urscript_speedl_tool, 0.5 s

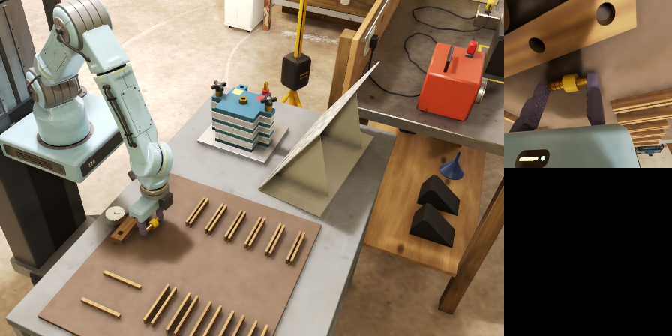R -203 933 852, 0 100 0, 53 0 85, 53. Base. Camera 962, 3 66 75, 100 -4 0

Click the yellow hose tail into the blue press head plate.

speedl(in_tool([0.000, 0.001, -0.006, 0.00, 0.00, 0.00]), a=5)
rq_move(15)
set_base([0.000, 0.000, 0.000])
